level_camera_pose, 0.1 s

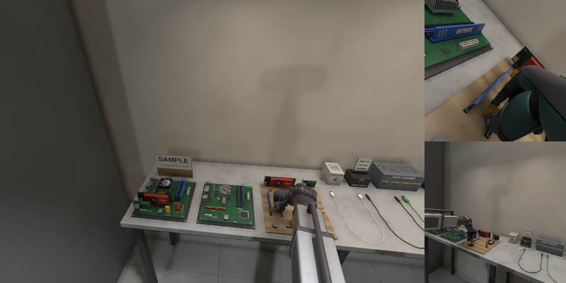R 301 756 645, 0 100 -1, -15 1 99, 0, tips 15 38 121, 16 65 122, 6 33 78, -8 29 70, -16 30 61. Base. Camera 782, 0 52 85, 100 0 0
R575689411500600499485501599000t500500500i500500500m500500500r500500500l500500500 B500500500

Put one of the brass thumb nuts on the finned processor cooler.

R575688411500600499485501599001t501514494i502485496m501499496r500499496l500500498
